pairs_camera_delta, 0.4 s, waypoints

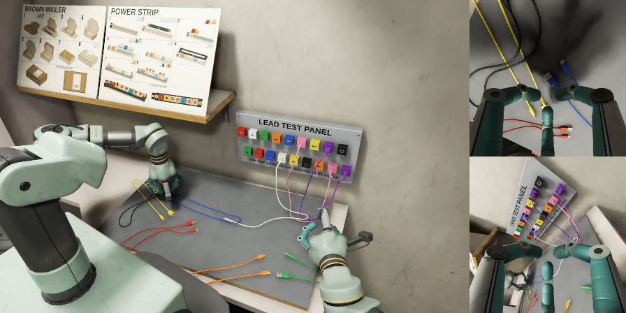R 221 166 831, 5 -45 89, 5 89 45, 20, tips 0 -18 133, 16 9 132, -16 10 133. L -242 135 1145, 5 83 56, 65 -46 61, 25, tips 0 21 133, 18 -10 133, -18 -11 132. Base. Camera 799, -6 -83 -56

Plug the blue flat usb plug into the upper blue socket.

R: thumb thumb_x=+0 thumb_y=-1 thumb_z=+0 index index_x=+0 index_y=+0 index_z=+0 middle middle_x=+0 middle_y=+0 middle_z=+0 | L: position x=-1 y=+27 z=+41 rotation rx=+1.0 ry=+18.3 rz=+11.9 grip=+1 thumb thumb_x=+0 thumb_y=+0 thumb_z=+0 index index_x=+0 index_y=+0 index_z=+0 middle middle_x=+0 middle_y=+0 middle_z=+1 | base forward=+0 left=+0 turn_left=+0.0
